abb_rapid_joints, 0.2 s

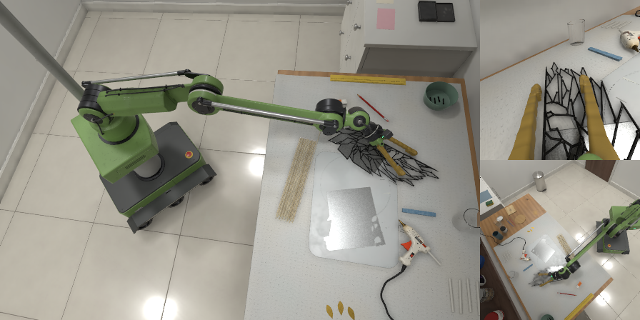R joints 44 78 101 -45 37 -127, 859 -944 23, 27 -86 -43, -96 -29 -1, 82. Torso joints 49. Camera 197 -999 1135, 15 38 -91, 80 -59 -11
MoveAbsJ [44.1,77.7,101.1,-45.5,37.1,-126.6], vmax, fine, tool0;
g_MoveTo 82.0;
Set_torso [49.1];

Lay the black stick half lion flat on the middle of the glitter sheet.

MoveAbsJ [44.1,78.2,101.0,-45.4,37.1,-126.6], vmax, fine, tool0;
